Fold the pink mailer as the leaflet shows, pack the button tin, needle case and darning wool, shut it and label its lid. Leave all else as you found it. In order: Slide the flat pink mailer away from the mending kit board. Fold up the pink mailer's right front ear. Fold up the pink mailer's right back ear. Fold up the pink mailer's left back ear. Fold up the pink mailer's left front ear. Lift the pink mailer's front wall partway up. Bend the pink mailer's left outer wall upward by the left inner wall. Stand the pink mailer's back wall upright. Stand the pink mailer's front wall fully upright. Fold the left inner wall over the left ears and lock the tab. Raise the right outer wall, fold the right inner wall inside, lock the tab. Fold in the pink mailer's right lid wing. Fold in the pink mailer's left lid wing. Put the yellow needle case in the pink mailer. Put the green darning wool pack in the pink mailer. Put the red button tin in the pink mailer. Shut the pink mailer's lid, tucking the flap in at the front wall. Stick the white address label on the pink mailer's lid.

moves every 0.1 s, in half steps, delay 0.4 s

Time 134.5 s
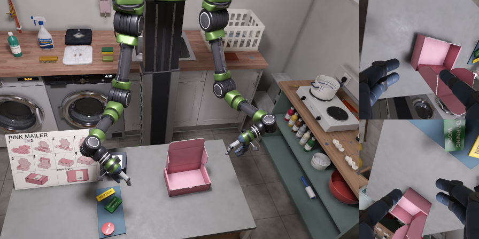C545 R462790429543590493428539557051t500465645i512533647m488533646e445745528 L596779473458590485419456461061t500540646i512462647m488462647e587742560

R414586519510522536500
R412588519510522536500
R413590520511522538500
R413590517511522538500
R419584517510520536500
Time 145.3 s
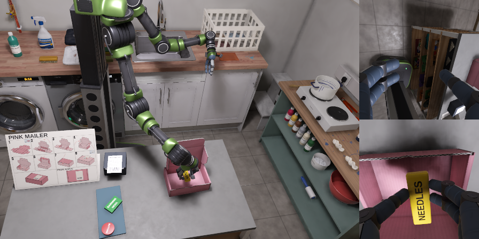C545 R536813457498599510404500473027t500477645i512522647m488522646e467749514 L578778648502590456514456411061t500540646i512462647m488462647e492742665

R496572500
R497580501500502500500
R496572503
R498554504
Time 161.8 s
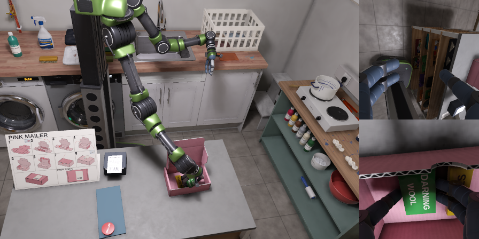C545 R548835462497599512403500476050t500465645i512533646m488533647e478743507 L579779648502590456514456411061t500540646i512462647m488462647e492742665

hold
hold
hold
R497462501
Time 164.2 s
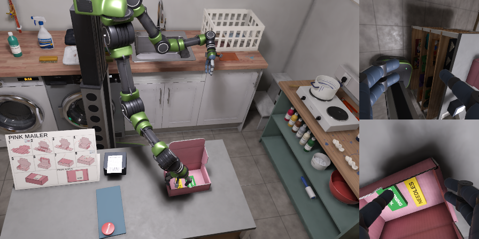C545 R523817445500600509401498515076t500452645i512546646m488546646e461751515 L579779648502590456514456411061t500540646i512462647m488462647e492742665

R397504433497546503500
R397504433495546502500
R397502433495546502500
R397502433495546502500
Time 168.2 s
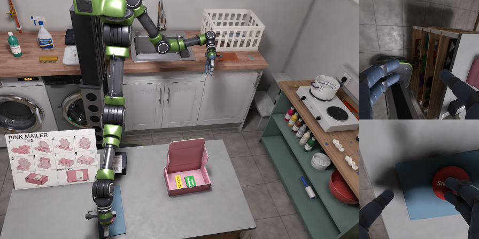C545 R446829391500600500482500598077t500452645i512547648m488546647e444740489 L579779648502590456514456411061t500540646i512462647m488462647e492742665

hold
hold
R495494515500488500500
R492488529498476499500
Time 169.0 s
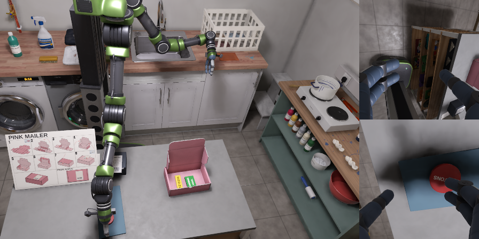C545 R446824393500600500476500597077t500452645i512546646m488546647e444743493 L579779648502590456514456411061t500540646i512462647m488462647e492742665

R492488529500474500500
R496494518
hold
hold
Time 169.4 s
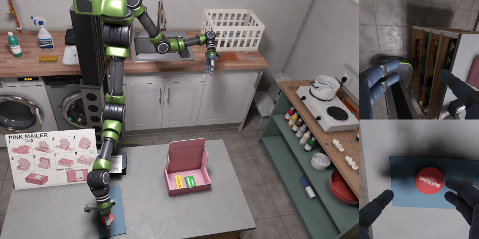C545 R444821401500600500456500590077t500452645i512546646m488546647e442747501 L579779648502590456514456411061t500540646i512462647m488462647e492742665

hold
hold
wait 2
R497498503
hold
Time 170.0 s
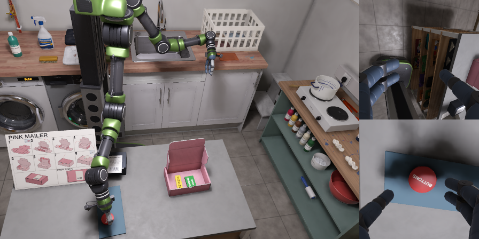C545 R444821403499600500451500587077t500452645i512546646m488546647e442747502 L579779648502590456514456411061t500540646i512462647m488462647e492742665

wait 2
R495520507501498498500
R496540511
R496554511500496500500
R497552508
R497550503
R497544503
R497532503
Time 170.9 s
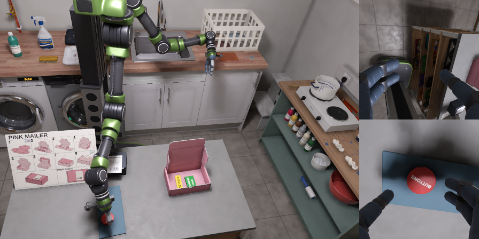C545 R444825404500600500450500587077t500452645i512546646m488546647e442747502 L579779648502590456514456411061t500540646i512462647m488462647e492742665

hold
R499504502
hold
hold
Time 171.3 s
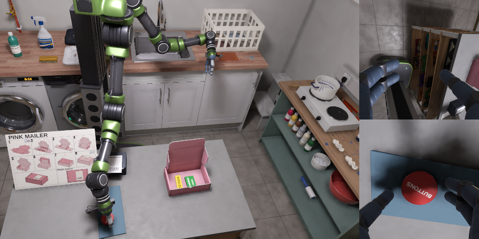C545 R443833404500600500449500586077t500452645i512546646m488546647e441746499 L579779648502590456514456411061t500540646i512462647m488462647e492742665

hold
Rt500505500i500496500m500496500
Rt500513500i500488500m500488500
Ri500488500m500488500
Rt500512500i500488500m500488500
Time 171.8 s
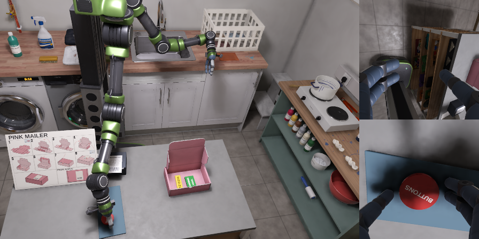C545 R444834404500600500449500586077t500452645i512546646m488546647e441746499 L579779648502590456514456411061t500540646i512462647m488462647e492742665

Rt500511500i500488500m500488500
Rt500502500i500499500m500499500
Rt500505499i500498499m500497499
Rt500509498i500496499m500494499
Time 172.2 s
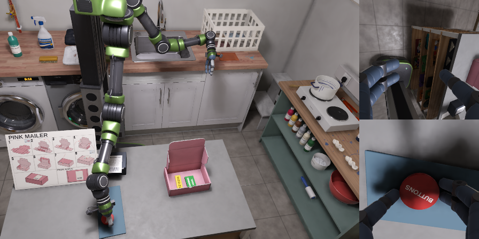C545 R444835404500600500449500586055t500464645i512535647m488536647e441746499 L579779648502590456514456411061t500540646i512462647m488462647e492742665

Ri500495499m500494499
Rt500509499i500492499m500492499
R497498501m500491499
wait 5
R497496501
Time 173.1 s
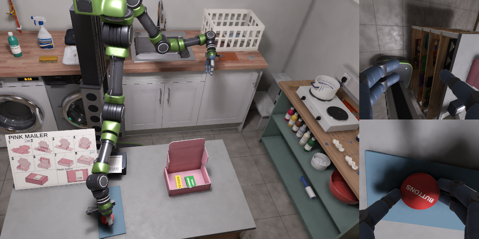C545 R443834404500600500449500586053t500465645i512535647m488535647e441746499 L579779648502590456514456411061t500540646i512462647m488462647e492742665

R497482501
R499464502
R499452502
R499450504
R499462504
R497478501
hold
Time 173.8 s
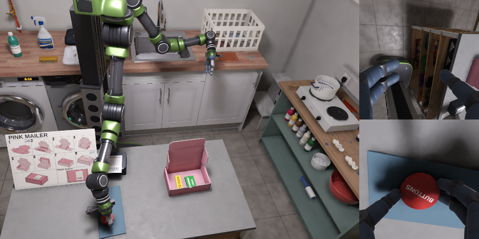C545 R443831404500600500449500586053t500465645i512535647m488535647e442747501 L579779648502590456514456411061t500540646i512462647m488462647e492742665

hold
hold
hold
R533492521500484500500
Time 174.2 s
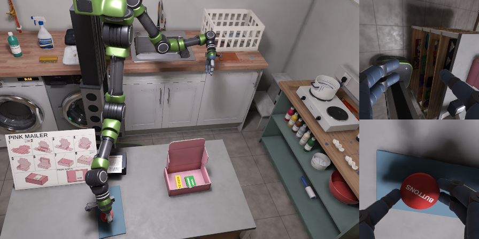C545 R444826405500600500449500586053t500465645i512535647m488535647e442747503 L579779648502590456514456411061t500540646i512462647m488462647e492742665

R567486539500468500500
R595482556501456498500
R601480560501452498500
R603480563501450498500
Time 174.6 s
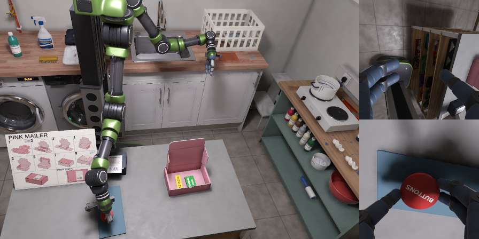C545 R444825405499600500447500585053t500465645i512535647m488535647e442748503 L579779648502590456514456411061t500540646i512462647m488462647e492742665

R603480561500450500500
R601480560500450500500
R603480561501450498500
R603480561501450498500
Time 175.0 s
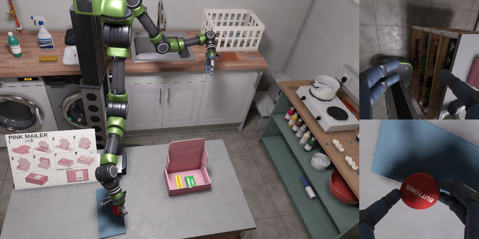C545 R461823414500600500427500568053t500465645i512535647m488535647e446751511 L579779648502590456514456411061t500540646i512462647m488462647e492742665

R604480559501450498500
R606480560501450498500
R605480562501450498500
R603478561501450498500
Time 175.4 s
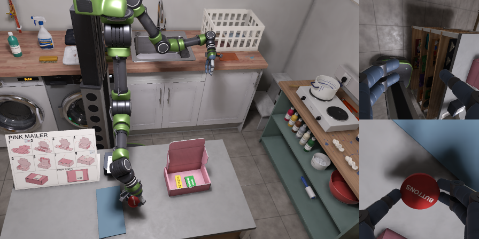C545 R478820424499600500410499545053t500465645i512535647m488535647e449752516 L579779648502590456514456411061t500540646i512462647m488462647e492742665

R603478561501450498500
R603478561501450498500
R606478560501450498500
R605478562500450500500
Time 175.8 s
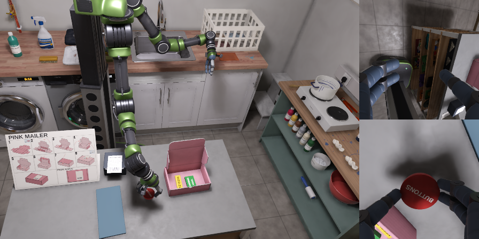C545 R496817434500600500401500517053t500465645i512535647m488535647e452753519 L579779648502590456514456411061t500540646i512462647m488462647e492742665

R605480562502450501500
R605480562503450499500
R604480559501450498500
R602484559501450498500
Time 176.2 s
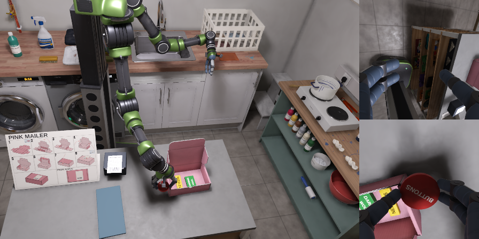C545 R514813444500600499401500488053t500465645i512535647m488535647e457752518 L579779648502590456514456411061t500540646i512462647m488462647e492742665

R598488557501450498500
R590498552501452498500
R579508546501456498500
R556518533501464498500
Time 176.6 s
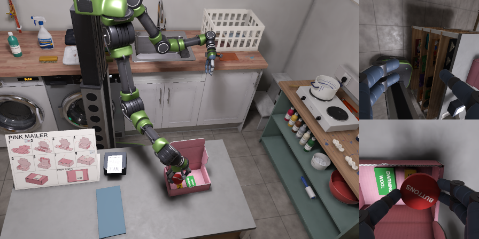C545 R532810454500600500408500460053t500465645i512535647m488535647e464750516 L579779648502590456514456411061t500540646i512462647m488462647e492742665

R535526521500474500500
R515538512500482500500
R504550506500488500500
R499574504
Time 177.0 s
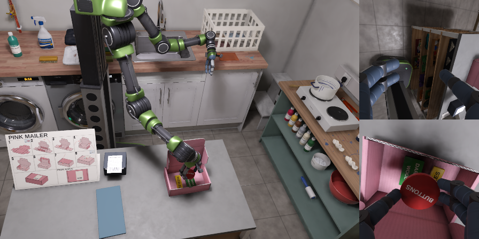C545 R546811461500600500422500438053t500465645i512535647m488535647e472747512 L579779648502590456514456411061t500540646i512462647m488462647e492742665

R499590502
R497584501
R497564501
R497534501
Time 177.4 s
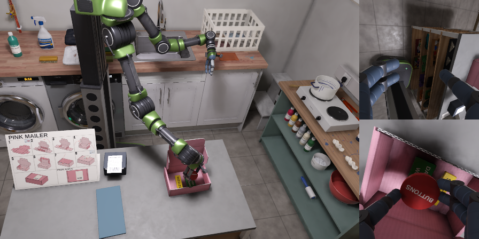C545 R548820463500600500428500431053t500465645i512535647m488535647e476745510 L579779648502590456514456411061t500540646i512462647m488462647e492742665

R497514501
hold
hold
hold
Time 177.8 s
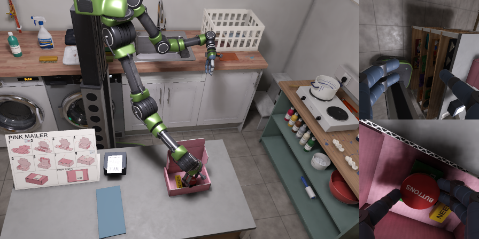C545 R548832463500600500428500431053t500465645i512535647m488535647e479742507 L579779648502590456514456411061t500540646i512462647m488462647e492742665

hold
Rt500505499i500497499m500496499
Rt500499500i500499500m500499500
Rt500498500i500502500m500502500
Rt500497500i500503500m500503500
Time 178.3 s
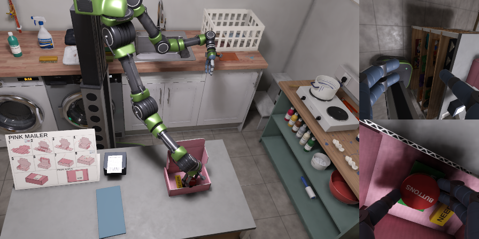C545 R548832463500600500428500431053t500465645i512535646m488535647e479742507 L579779648502590456514456411061t500540646i512462647m488462647e492742665

Rt500497500i500504500m500504500
hold
Rt500498500m500501500
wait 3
E507500
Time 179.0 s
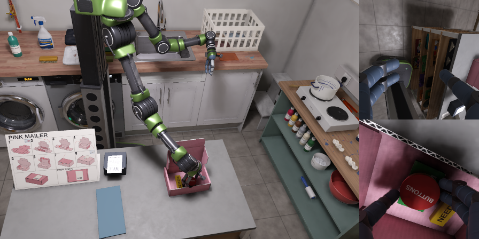C545 R548833463500600500428500431062t500460645i512539647m488539647e479742507 L579779648502590456514456411061t500540646i512462647m488462647e492742665

E529501
E562501
E596501
E621501
E634501
E633500
E616500
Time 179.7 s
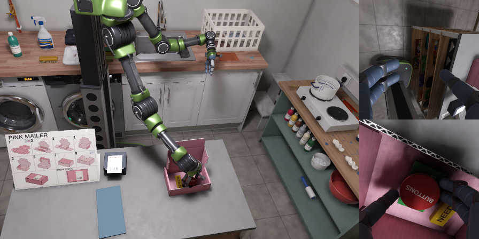C545 R548833463500600500428500431062t500460645i512539647m488539647e479742507 L579779648502590456514456411061t500540646i512462647m488462647e492742665

E586500
E550500
hold
hold
